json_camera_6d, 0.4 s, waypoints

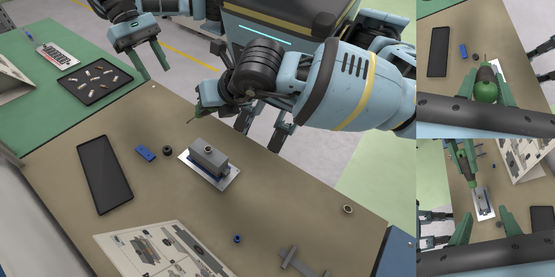R -130 -169 556, 46 84 29, -71 55 -44, 49. L -2 -74 539, -40 16 90, 90 -11 42, 33. Base. Camera 1504, -1 -62 -78
{"right": {"position": [-0.130, -0.169, 0.556], "rotation": [0.529, 0.006, -0.849, -0.712, 0.548, -0.440], "gripper": 0.049}, "left": {"position": [-0.002, -0.074, 0.539], "rotation": [-0.170, -0.980, 0.102, 0.903, -0.114, 0.415], "gripper": 0.033}, "base": [0.000, 0.000, 0.000]}

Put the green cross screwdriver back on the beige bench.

{"right": {"position": [-0.059, -0.125, 0.560], "rotation": [0.527, 0.003, -0.850, -0.711, 0.549, -0.439], "gripper": 0.049}, "left": {"position": [-0.014, -0.078, 0.548], "rotation": [-0.492, -0.840, -0.228, 0.725, -0.540, 0.427], "gripper": 0.000}, "base": [0.000, 0.000, 0.000]}
